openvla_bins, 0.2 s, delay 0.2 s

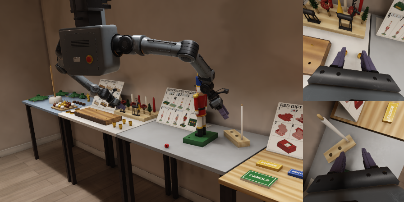R 451 85 1815, 58 81 12, -26 32 -91, 50. L -238 53 2402, 57 50 65, 70 12 -70, 47. Base. Camera 1532, -7 -97 -23

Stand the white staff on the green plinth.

139 146 135 120 111 106 135 128 128 128 128 128 128 126 128 128 128
